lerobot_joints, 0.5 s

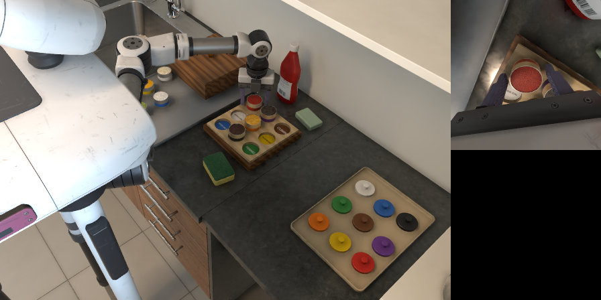R joints -60 94 94 90 86 86 105, 778 147 54, 0 0 -100, 71 -71 0, 68. Torso joints 637. Base. Camera 52 -574 951, 43 51 -75, 77 -63 1
{"j1.pos": -60.3, "j2.pos": 93.7, "j3.pos": 93.6, "j4.pos": 90.1, "j5.pos": 86.0, "j6.pos": 86.4, "j7.pos": 105.4, "grip.pos": 62, "t1.pos": 636.6, "forward.pos": 0.0, "left.pos": 0.0, "turn_left.pos": 0.0}

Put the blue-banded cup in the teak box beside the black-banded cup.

{"j1.pos": -62.7, "j2.pos": 97.7, "j3.pos": 89.7, "j4.pos": 91.3, "j5.pos": 82.0, "j6.pos": 90.2, "j7.pos": 106.4, "grip.pos": 62, "t1.pos": 636.6, "forward.pos": 0.0, "left.pos": 0.0, "turn_left.pos": 0.0}
